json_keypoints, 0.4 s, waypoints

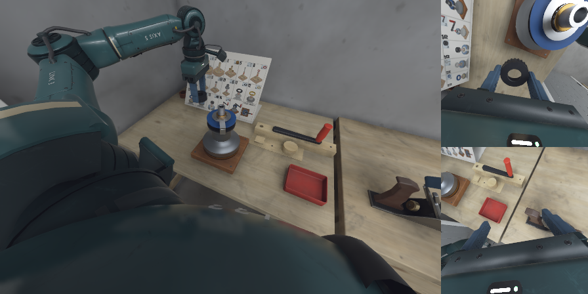R 492 -205 249, 42 50 -75, 76 -65 0, 110. L 422 442 213, 0 0 -100, -93 -37 0, 55. Base. Head 41 49. Camera 89 51 496, 50 43 -75, 65 -76 0
{"right": {"points": [441.1, -265.4, 339.2, 442.3, -163.1, 248.8, 541.4, -247.2, 248.5]}, "left": {"points": [422.3, 442.0, 332.8, 387.8, 428.5, 212.7, 457.2, 456.0, 212.9]}, "base": [0.0, 0.0, 0.000], "head": [0.710, 0.850]}

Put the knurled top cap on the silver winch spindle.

{"right": {"points": [441.1, -265.5, 339.2, 442.3, -163.2, 248.8, 541.4, -247.3, 248.4]}, "left": {"points": [409.1, 341.1, 374.8, 382.6, 321.4, 255.0, 434.0, 360.6, 254.6]}, "base": [0.0, 0.1, 0.000]}
